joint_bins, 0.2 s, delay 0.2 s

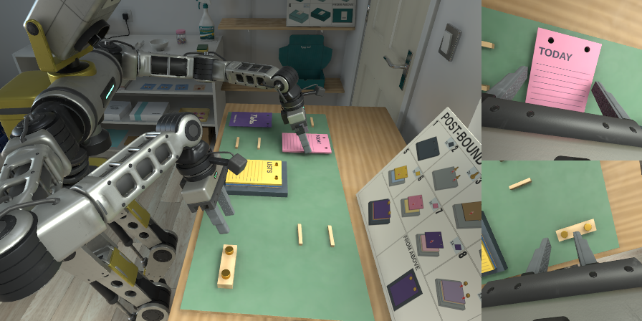R joints 103 77 -93 132 -100 88 68, 382 -301 122, 33 -8 -94, -23 -97 0, 40. L joints 76 19 -71 62 -120 77 33, 638 120 36, 37 -5 -93, -14 -99 0, 110. Torso joints 407. Base. Camera 394 -793 615, 3 81 -58, 100 -5 -2

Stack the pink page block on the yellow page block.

128 128 128 128 128 128 128 92 128 128 128 128 128 128 128 162 128 128 128 128
